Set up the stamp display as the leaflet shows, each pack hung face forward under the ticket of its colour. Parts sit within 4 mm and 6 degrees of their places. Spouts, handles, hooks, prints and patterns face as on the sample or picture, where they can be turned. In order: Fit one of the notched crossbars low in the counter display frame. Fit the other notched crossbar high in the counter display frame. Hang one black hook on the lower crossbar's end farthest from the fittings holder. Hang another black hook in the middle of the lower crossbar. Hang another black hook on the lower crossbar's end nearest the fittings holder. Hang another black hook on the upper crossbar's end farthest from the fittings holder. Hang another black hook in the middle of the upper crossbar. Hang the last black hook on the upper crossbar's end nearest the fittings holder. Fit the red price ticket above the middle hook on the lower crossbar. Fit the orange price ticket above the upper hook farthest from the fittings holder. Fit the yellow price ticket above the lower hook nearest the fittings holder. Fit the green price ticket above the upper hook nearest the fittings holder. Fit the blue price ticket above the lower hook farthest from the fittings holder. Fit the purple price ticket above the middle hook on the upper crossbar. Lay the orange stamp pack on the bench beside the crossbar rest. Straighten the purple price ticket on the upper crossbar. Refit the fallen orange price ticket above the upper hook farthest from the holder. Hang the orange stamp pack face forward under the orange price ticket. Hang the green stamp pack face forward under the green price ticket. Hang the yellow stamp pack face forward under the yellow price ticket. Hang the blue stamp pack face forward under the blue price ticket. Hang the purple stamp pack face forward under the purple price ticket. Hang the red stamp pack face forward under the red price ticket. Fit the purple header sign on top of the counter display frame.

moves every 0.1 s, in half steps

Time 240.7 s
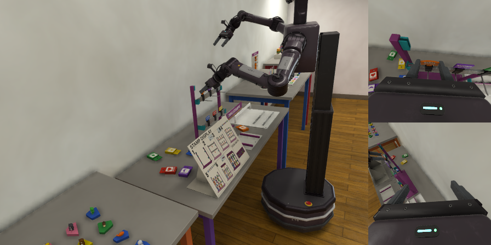C523 R560556753431566471459496591110e681532769 L517610633435562544556500583048e605586542

hold
hold
L502502498502502502500
L502506498504502504500
L502508498
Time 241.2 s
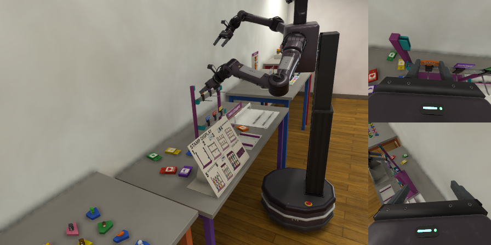C523 R560556753431566471459496591110e681532769 L517611633434560545557500582048e606586541

L502506500502500504500
L502504500
hold
hold
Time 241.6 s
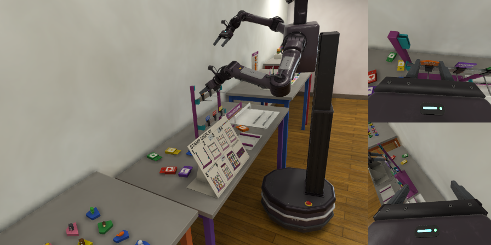C523 R561556753431566471459496591110e681532769 L517612633433559546557500582048e607587540

L502498498500500500516
hold
hold
hold
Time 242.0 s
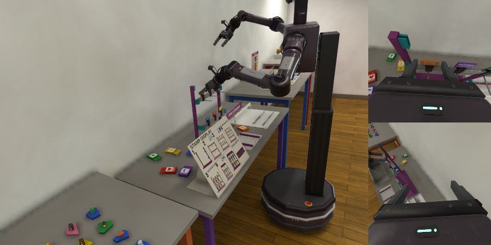C523 R560556753431566471459496591110e681532769 L517612633433559546557500582062e607587540

hold
hold
hold
hold
L527492484500500500510
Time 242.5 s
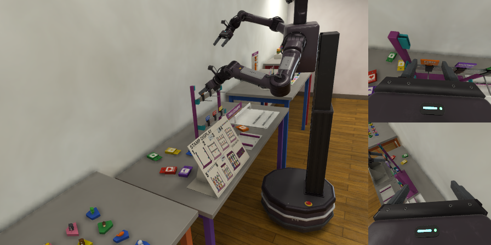C523 R560556753431566471459496591110e681532769 L517612633433559546557500582064e607587540

L552490470
L570506475492502499500
L581528488484504497500
L582548502480504494500
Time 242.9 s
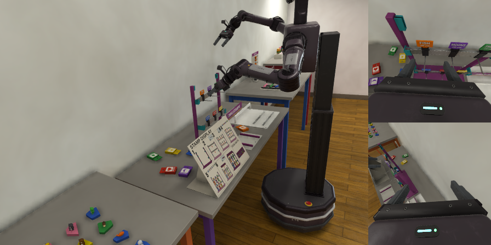C523 R561556753431566471459496591110e681532769 L533615629435563542558506581074e614579532

L577564514476506494500
L573570522479510492500
L572572528483512491500
L570572531485514491500
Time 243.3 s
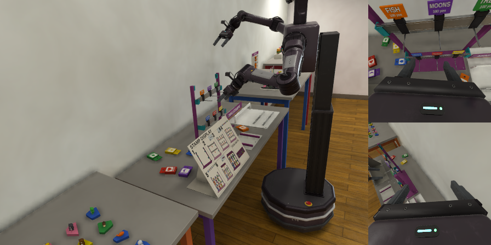C523 R560557753431566471459496591110e681532769 L548631634442573536565514575074e615584534

L568572533489516489500
L566574535491518487500
L563576537491518487500
L559578537491516487500
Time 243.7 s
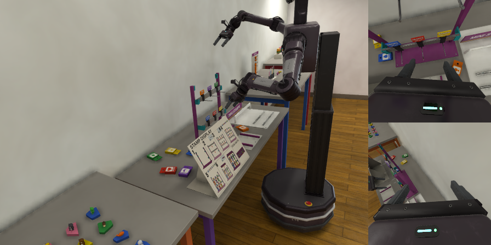C523 R561556753431566471459496591110e681532769 L561646641453580537574513566074e617593540

L559580537491516485500
L558578534491516485500
L558578534491516485500
L560580535491514483500
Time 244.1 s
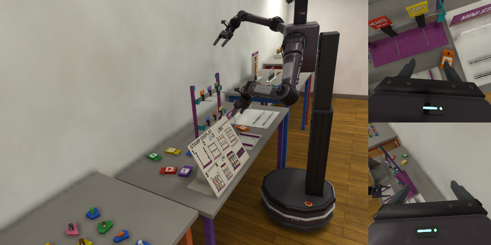C523 R561556753431566471459496591110e681532769 L575666651468588536584508554074e618602547

L558580534491514483500
L556576532491514485500
L552572530491512487500
L542558523493510489500
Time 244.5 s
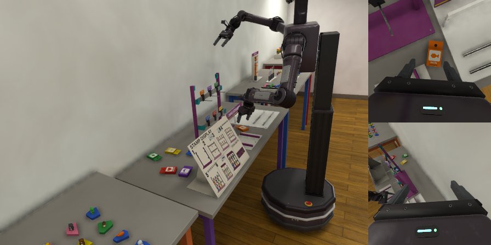C523 R561556753431566471459496591110e681532769 L585681657480593532589503546074e620610558

L529540516495508492500
L515520507
L506506500500500498500
hold
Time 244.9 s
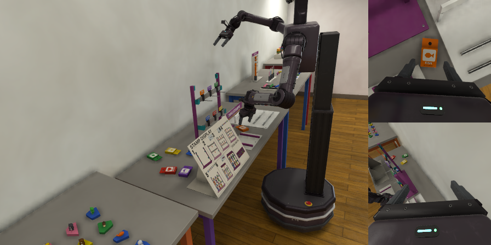C523 R561556753431566471459496591110e681532769 L589687660485594531590500543074e620613562

L500498496
L500502498
L498518502
L495536508
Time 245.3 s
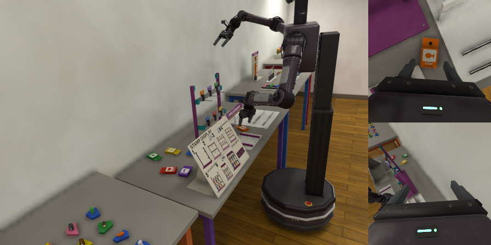C523 R561556753431566471459496591110e681532769 L589690660485594531590500543074e620613562

L493542512
L493538510
L495532508
L496528506
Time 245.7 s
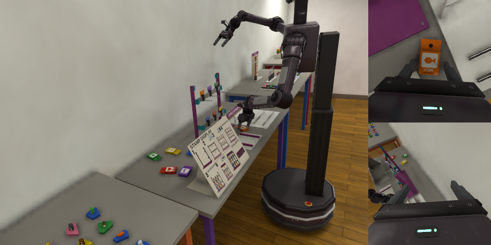C523 R561556753431566471459496591110e681532769 L587698663485594530590500543074e619615566

L498516504
hold
hold
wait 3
L500498496
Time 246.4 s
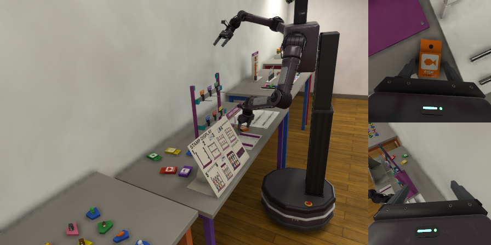C523 R561556753431566471459496591110e681532769 L587699663485594531590500543074e619615567

hold
hold
hold
L500500498500500500477
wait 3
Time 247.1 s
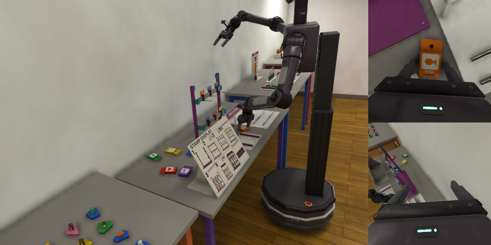C523 R561556753431566471459496591110e681532769 L587699663485594531590500543074e619615567

L502498498
hold
hold
hold
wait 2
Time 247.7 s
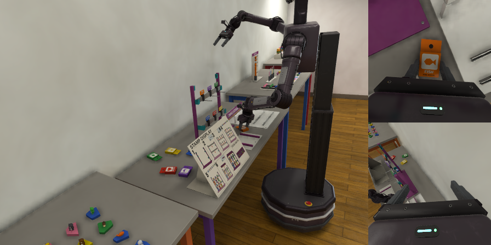C523 R561556753431566471459496591110e681532769 L587699663485594531590500543052e619615567

L498464498502500502500
L496430496506498504500e494486473
L489422491515496511500
L481430485525494518500
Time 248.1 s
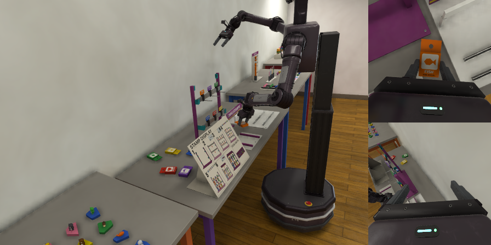C523 R561556753431566471459496591110e681532769 L585688663481591535589502545052e618612561

L475438480529492520500
L473444480530492522500
L470448476530490522500
L468448471528490524500
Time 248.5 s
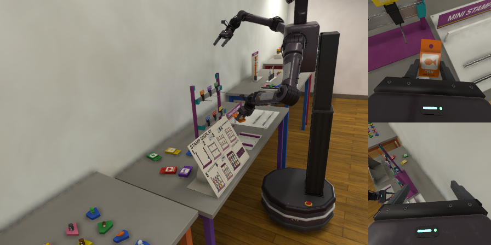C523 R561556753431566471459496591110e681532769 L579675658464577552586505551052e620602547

L466448469528490524500
L465450465528488524500
L463452463528488524500
L463454461528488524500
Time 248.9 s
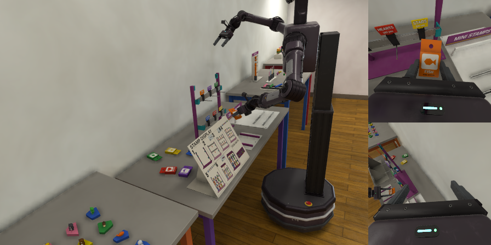C523 R561556753431566471459496591110e681532769 L571664651447557563580508560052e623595538

L461456461528488524500
L459458459526490524500
L457458459526490526500
L457460459528488526500
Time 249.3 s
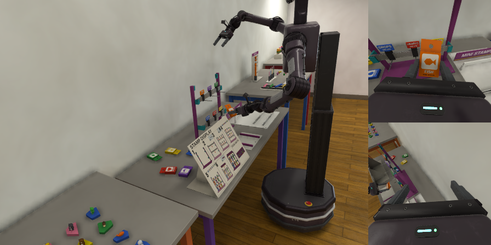C523 R561556753431566471459496591110e681532769 L563656643435536567574509566052e626591534

L459460459528488524500
L457462457528490524500
L457464457526490524500
L457464457526490524500
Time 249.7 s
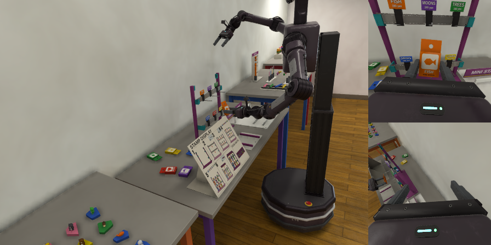C523 R561556753431566471459496591110e681532769 L552646633425505566566507575052e629594535

L455464456528490524500
L455464454528490524500
L453466458526490524500
L451468464524490524500
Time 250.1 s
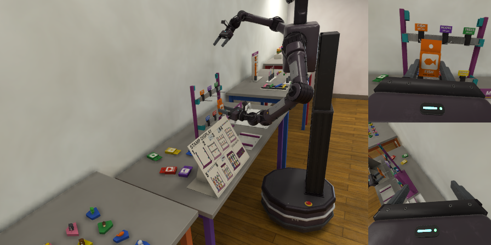C523 R561556753431566471459496591110e681531769 L542639623422478559559503580052e632601541

L453476482519492517500e489538543
L458486499511496509500
L476494504
L494498502
